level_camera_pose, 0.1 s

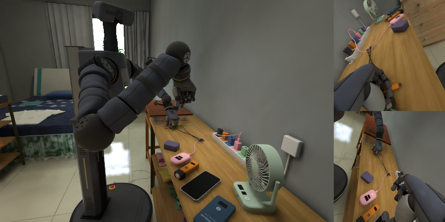R 52 169 610, 0 100 0, 34 0 94, 35, tips 15 13 111, 15 81 112, 7 44 75, -10 40 66, -21 39 59. L 35 447 1092, -7 99 -8, -55 3 83, 0, tips 18 -37 106, 19 -52 107, 7 -43 71, -10 -41 63, -21 -40 56. Base. Camera 442, 1 28 96, 100 -3 0
R513542403500600500534500594035t500500500i500500500m500500500r500500500l500500500 L509612523493599492445503583000t500500500i500500500m500500500r500500500l500500500 B500500500

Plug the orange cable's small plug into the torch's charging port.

Rm500500499r500500499 L509610523t500497499i501504498
